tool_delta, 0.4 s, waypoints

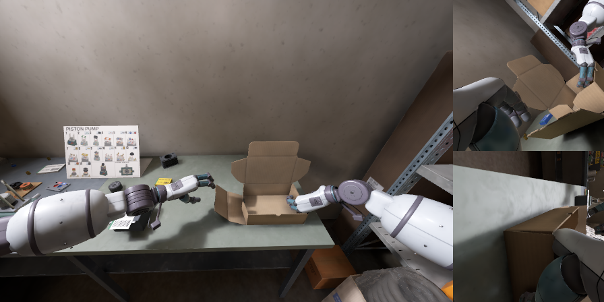R 324 585 480, -5 67 74, -94 22 -26, 5, tips 20 43 152, 30 73 153, 6 65 156. L -97 513 462, 49 75 45, -69 64 -34, 69, tips 22 -13 153, 29 -103 155, 6 -103 154. Base. Head 0 33. Camera 621, 0 54 84, 100 0 0

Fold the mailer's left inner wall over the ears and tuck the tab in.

R502500502500499499495t497510497i500494498m500497499 L507542533493500500499t500500500i500500500m500500500 B500500500
